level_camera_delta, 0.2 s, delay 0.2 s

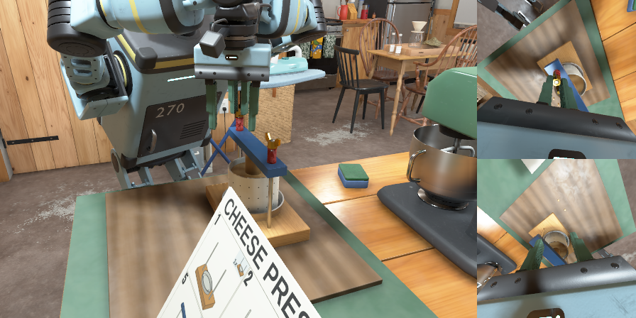R -10 194 563, -2 100 1, -100 -2 9, 52. L 2 236 775, 0 100 1, 91 0 -42, 15. Base. Camera 476, 0 42 91, 100 0 0

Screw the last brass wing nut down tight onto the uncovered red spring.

R500500500 L499499500500596501485 B500500500
